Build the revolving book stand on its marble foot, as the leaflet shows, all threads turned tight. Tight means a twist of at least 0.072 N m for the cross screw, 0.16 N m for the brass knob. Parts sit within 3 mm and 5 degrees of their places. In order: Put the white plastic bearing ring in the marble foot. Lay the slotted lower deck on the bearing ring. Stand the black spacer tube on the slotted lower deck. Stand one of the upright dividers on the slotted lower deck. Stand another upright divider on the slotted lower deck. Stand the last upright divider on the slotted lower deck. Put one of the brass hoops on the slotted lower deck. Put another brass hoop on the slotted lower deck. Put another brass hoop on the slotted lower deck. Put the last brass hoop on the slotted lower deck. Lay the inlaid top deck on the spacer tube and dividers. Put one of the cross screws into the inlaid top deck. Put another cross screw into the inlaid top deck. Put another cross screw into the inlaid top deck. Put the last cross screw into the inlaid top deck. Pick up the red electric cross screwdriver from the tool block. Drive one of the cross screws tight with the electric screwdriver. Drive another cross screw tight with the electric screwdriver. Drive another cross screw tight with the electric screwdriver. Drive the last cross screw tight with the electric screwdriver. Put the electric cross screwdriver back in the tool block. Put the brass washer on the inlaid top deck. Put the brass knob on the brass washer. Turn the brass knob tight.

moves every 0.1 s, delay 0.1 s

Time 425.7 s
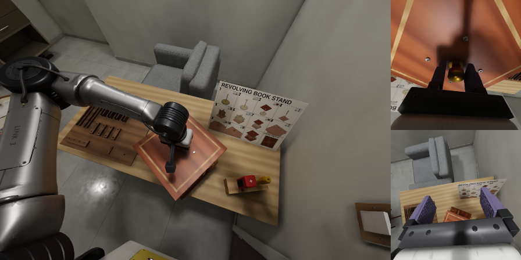C563 R530511354519577561595500470094e558509261 L486619294500600500400500506039e407562312 E517563

L500500500500455500500
L500500500500463500491
L500500500500479500500
L500500500500493500500
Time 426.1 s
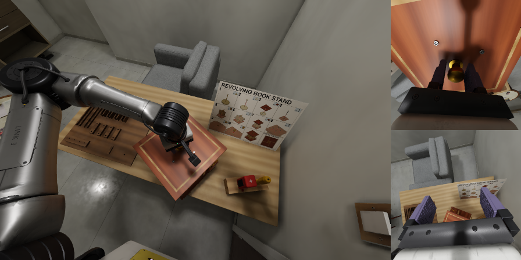C563 R530511354519577561595500470094e558509261 L486620294500600500415500448039e407562312 E517563

hold
L500500500500500500491
hold
hold
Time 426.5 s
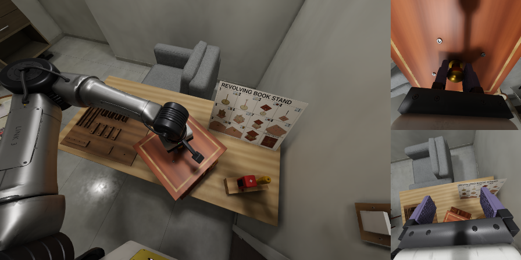C563 R530511354519577561595500470094e558509261 L486619294500600500416500446030e407562312 E517563

hold
L500500500500515500500
L500500500500531500500
L500500500500542500500e500497500
L500500500500548500500
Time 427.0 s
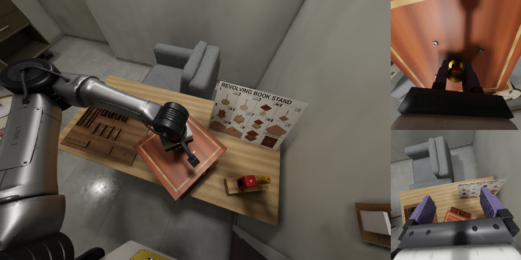C563 R530511354519577561595500470094e558509261 L486619294500600500403500474030e407561312 E517563

L500500500500551500500
L500500500500551500500e500497500
L500500500500551500500
L501500500500551500500
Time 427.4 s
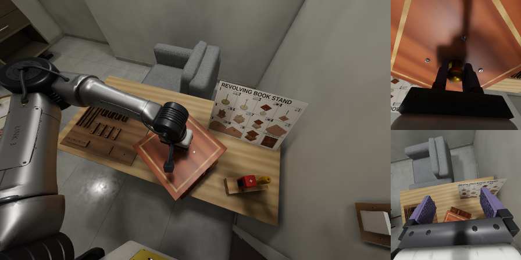C563 R530511354519577561595500470094e558509261 L485619294500600500412500548030e407560312 E517563

L501500500500551500500e502498500
L501500500500552500500
L501500500500552500500
L501500500500552500500e499498501
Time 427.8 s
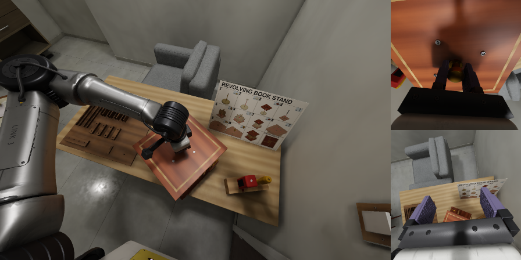C563 R527513353520577561595500469094e554511259 L482622293500600500472500596030e404563311 E517563

Re503497500 L501500500500551499500
L501500500500551500500
L501500500500551500500e502498500
L501500500500551500500
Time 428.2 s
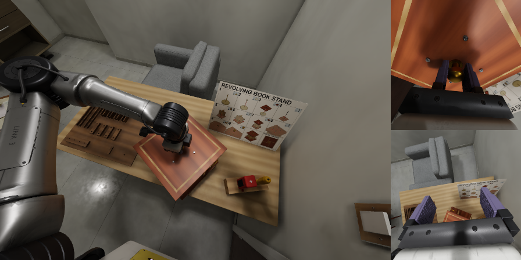C563 R530511354519577561595500470094e558509261 L485620294500600500546500589030e407560312 E517563

L501500499500552500500
L501500499500551500500e501499500
L501500499500552500500
L501500499500552500500e501498500
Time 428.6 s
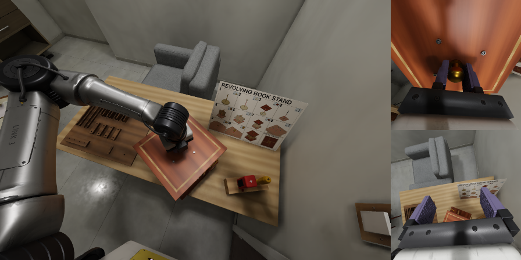C563 R530511354519577561595500470094e558509261 L486620294500600500595500532030e407559312 E517563

L501500499500551500500
L500500499500551500500e500497500
L500500499500551500500
L500500499500552500500
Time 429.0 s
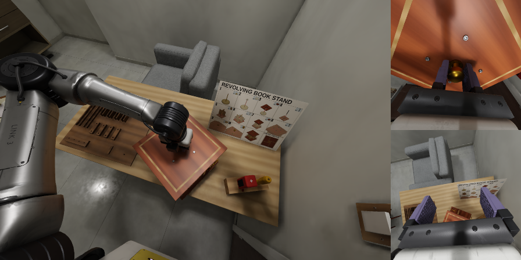C563 R527513353520577561595500469094e554511259 L482622293500600500590500456031e404561311 E517563

L500500500500552500500e500498500
L501500500500552500500
L501500500500546500500
L501500500500538500500
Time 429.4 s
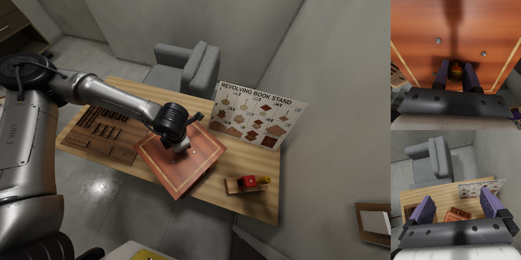C563 R530511354519577561595500470094e559509261 L486620294500600500536500407031e407559312 E517563

L500500500500522500500
L500500500500508500500
hold
hold
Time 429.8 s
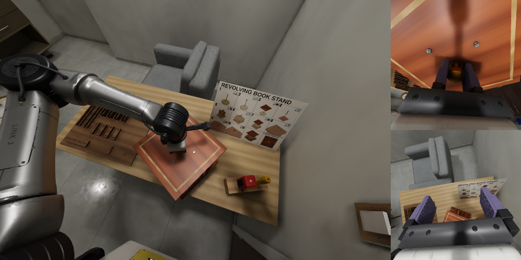C563 R530511354519577561595500470094e559509261 L486620294500600500511500401030e407559312 E517563

L500500500500501500519
hold
hold
hold
hold
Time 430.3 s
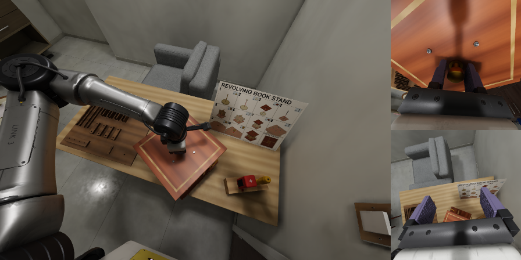C563 R530511354519577561595500470094e559509261 L486620294500600500510500401048e407559312 E517563

hold
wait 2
R500499500 L500499500e500495500
R500495500e500496500 L500495500e501491500
R500489500e500490500 L500489500e500488500
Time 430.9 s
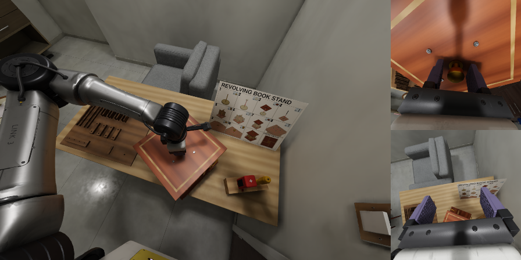C563 R530510354519577561595500470094e558508261 L486619294500600500510500400049e407557312 E517563

R500484500e500484500 L500484500e500485500
R500480500e499480500 L500480500e500481500
R500476500e496479500 L500476500e499477500
R500476500e496480500 L499476500e499478500
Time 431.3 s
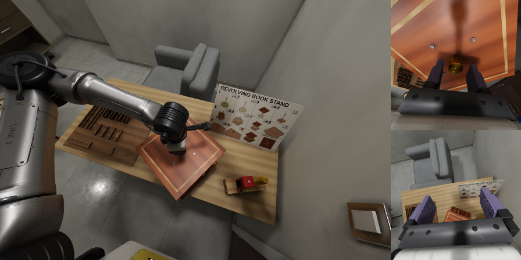C563 R531509356519577561595500470094e558506263 L486618295500600500510500400049e408555313 E517563

R500478500e498481500 L499479500e499480500
R500480500e499480500 L500480500e500480500
R500480500e500480500 L501480500e501480500
R500481500e501480500 L500481500e501481500
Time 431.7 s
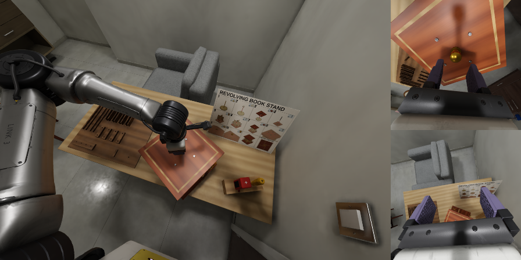C563 R532508356519577561595500470094e559506263 L487617296500600500510500401049e409555314 E517563

R500481501e500480500 L500480500e500481500
R500481500e501480500 L500481500e500480500
R500479500e500480500 L500480500e500479500
R500480500e501480500 L500480500e500480500
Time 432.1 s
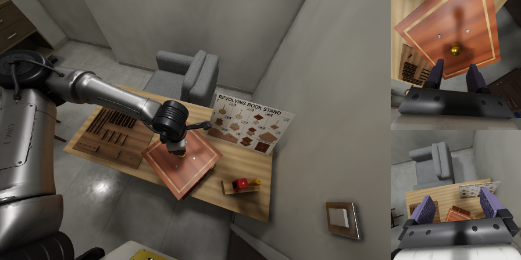C564 R529507351520577561595500469094e555505258 L484616291500600500509500400049e406553309 E517563

R500479500e500479500 L500478500e500479500
R500479500e500479500 L500479500e500479500
R500479500e500479500 L500480500e500479500
R500480500e500480500 L500480500e500480500
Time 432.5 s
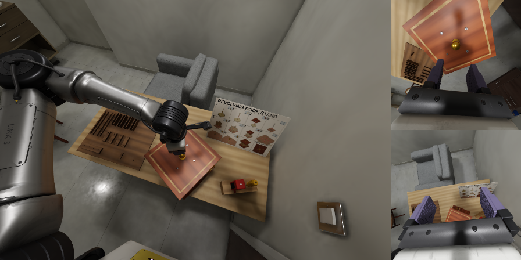C562 R528506358519577561596500471094e555504265 L484615297500600500511500401049e405553314 E517563

R500481500e501481500 L500481500e500481500
R500481500e500480500 L500480500e500481500
R500480500e500480500 L500480500e500480500
R500481500e501480500 L500481500e500481500
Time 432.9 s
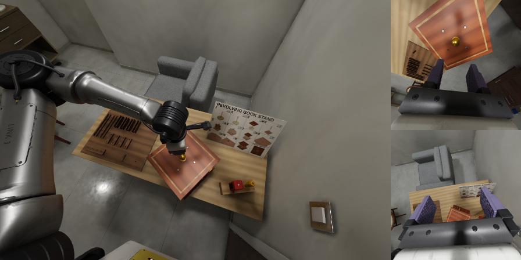C563 R528507356519577561595500470094e555505263 L483616295500600500510500400049e405553313 E517563

R500484500e504481500 L500485500e501482501
R500489500e505485500 L500490500e501486501
Re503492500 L500495500
hold
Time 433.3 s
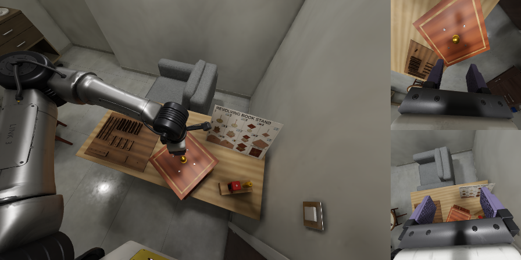C563 R530512355520577561595500469094e558510261 L485621294500600500509500400049e407559313 E517563

hold
hold
R500499500
R500500500500500500460 L499500500500500500540
R502510502498504503460 L490504499500496500540
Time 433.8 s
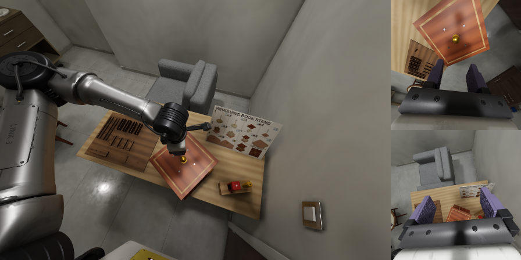C563 R530513354519577561596500471094e559511261 L486622293500600500511500401049e407560310 E517563

R504523504497510507460 L477509498500492500540
R506539507495516512500 L467513497500489500539
R508551509492521517460 L461515497500486500500
R509558510491523519460 L459516497500485500500
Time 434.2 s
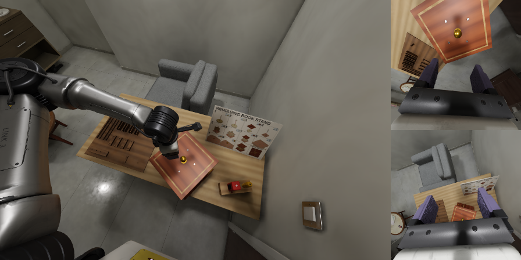C563 R532525356518583553588510454075e561517266 L475626292500600500524500403077e394564305 E517563

R508560510491524519465 L458516497500486500500
R508560509491525518500 L459516496500486500500
R507559507491525517500 L459516496500486500500
R507561505490526516500 L458516497500485500500e461506465
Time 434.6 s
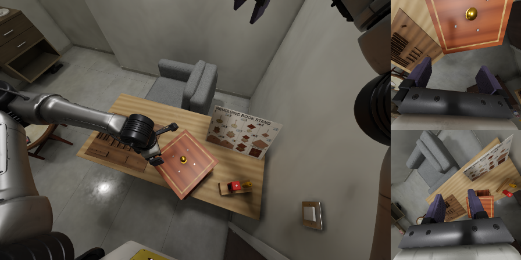C563 R535551360510593535560523423039e564531272 L457633290501600500544500410093e375569292 E517563

R506561502489527515500 L458516497500485501500
R505560499489527513500 L458516497500485501500
R505559496488527512500 L459516496500486500500
R503560494487527511500 L458516496500486500500
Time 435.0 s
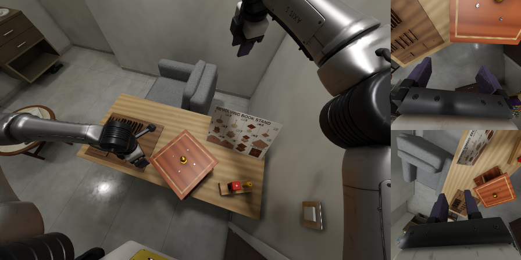C563 R538578361500598518519517403036e566546277 L439640289500600500563500423093e359572274 E517563

R502559493487528510500 L458516497500486500500
R502558491486528508500 L459516497500485500500
R502558489486528507500 L459516497500485501500
R500558486486528507500 L458516497500486501500
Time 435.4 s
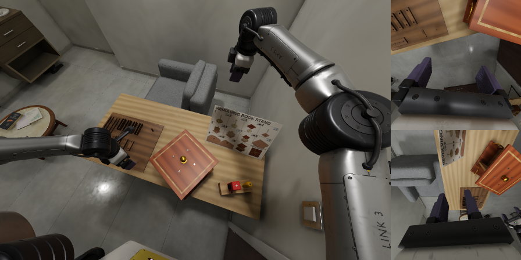C563 R539604357489599499476497403036e567561279 L420647287501600500579499438093e349572255 E517563

R501557484485527505500 L459516497500486500500
R499555482484527504500 L459516496500485500500
R497555479483527503500 L458516497500485500500e492499464
R498554477482527501500 L460516496500486500500
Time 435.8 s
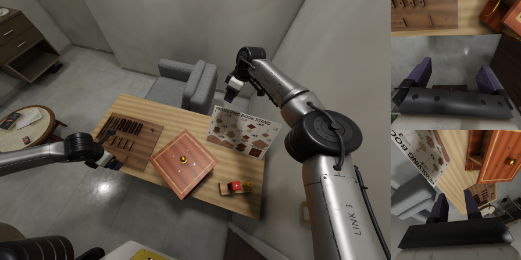C563 R539629350478596483440473424036e569576279 L402655286500600500590500457093e344571239 E517563

R498553475481527500500 L462514497501487500500
R497552474481526499500 L469511498500490501500
R496551473481526499500 L478508498500492501500
R496549472481525498500 L489505500
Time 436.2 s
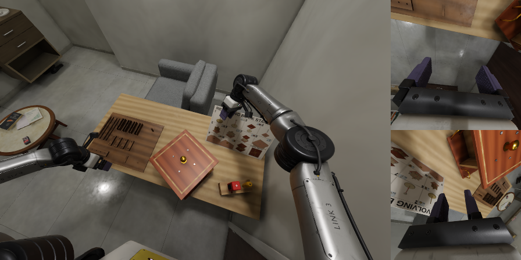C563 R538652339468589467417457464036e569591276 L387660284500600500596500473093e343571231 E517563

R496548470480525497500 L496502500
R495547467479524495500 L500500500500500500500
R494545465479523494500
R493543463479522494500
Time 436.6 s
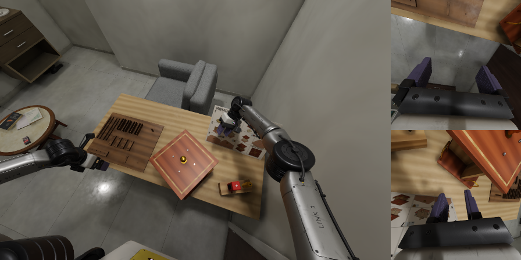C563 R535673325459579455410459511036e569605272 L385661284500600500597500476093e343570230 E517563

R493543462478522493500
R492541462477521493500
R492539463478521493500
R493534468481518494500
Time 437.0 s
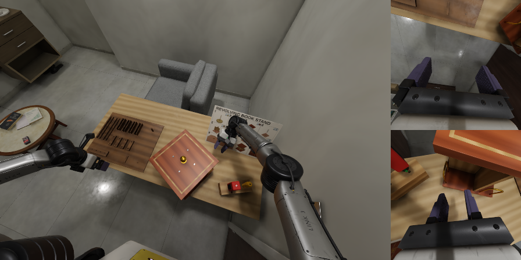C563 R532691308450567445417479551036e568618265 L385661284500600500597500476093e343570230 E517563

R495529473484515495500
R496522480488511496500
R497515487492508498500
R499508493496504499500
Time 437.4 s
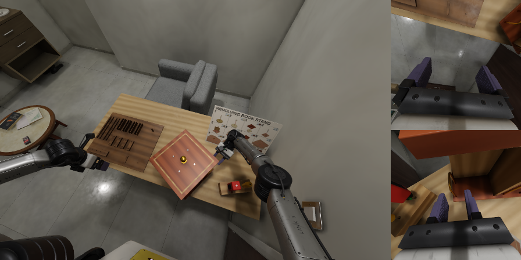C563 R530703298442558443428498570036e564626260 L385661284500600500597500476093e343570230 E517563

hold
hold
R500500501500500500500
R500500500
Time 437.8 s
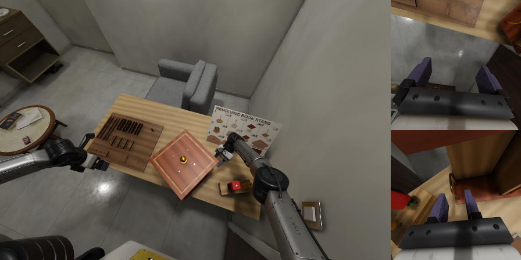C563 R530704297441557443430500571036e564627260 L386661284500600500597500476093e343570230 E517563

hold
R497504496
R491509491
R487513487
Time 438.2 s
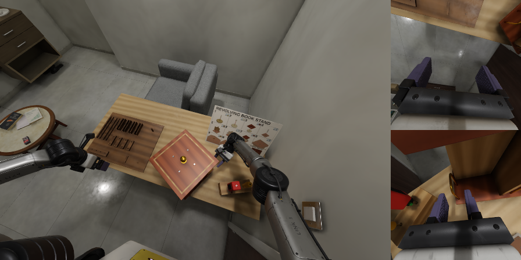C563 R529705296441557443430500572036e564628259 L386661284500600500597500476093e343570230 E517563

R488513487
R489511489
R491510491500499499500
R494506494
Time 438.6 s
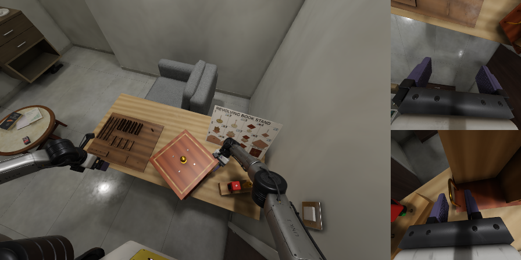C563 R524711290442557443430500571036e563630256 L386661284500600500597500476093e343570230 E517563

R497502499500500500500
R501500500
R500500500500500500497
hold
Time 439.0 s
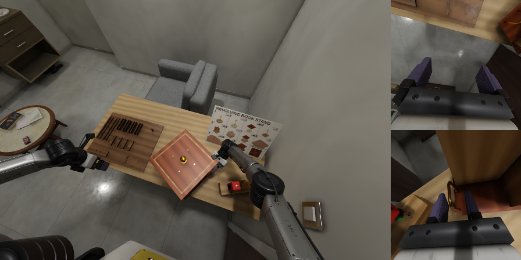C563 R523712289442558442430500571036e563631256 L385661284500600500597500476093e343570230 E517563

hold
hold
R501500500500500500497
hold
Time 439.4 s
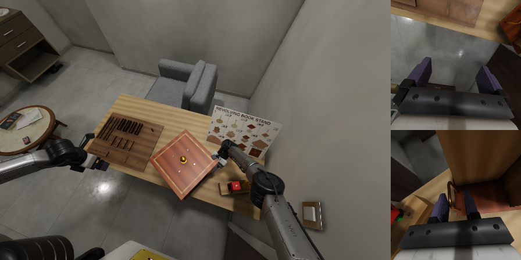C563 R523712289442558442429500571030e563631256 L386661284500600500597500476093e343570230 E517563

R500499500500500500497
hold
R500500500500500500497
hold
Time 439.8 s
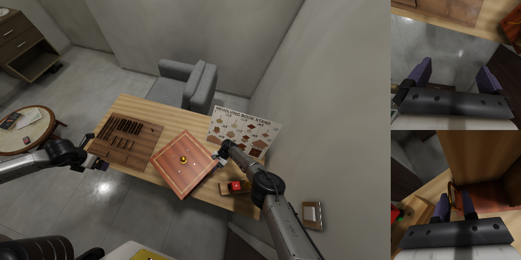C563 R523712289442558442429500571024e563631256 L386661284500600500597500476093e343570230 E517563

R500500500500500500497
hold
R500500500500500500497
hold
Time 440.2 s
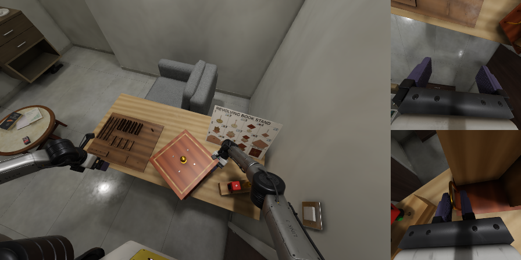C563 R523712289442558442429500571018e563631256 L386661284500600500597500476093e343570230 E517563

R500500500500500500497
hold
R500500500500500500497
hold
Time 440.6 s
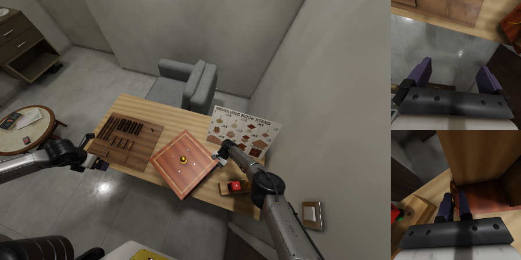C563 R523712289442558442429500571012e563631256 L386661284500600500597500476093e343570230 E517563

R500500500500500500497
hold
R500500500500500500497
hold
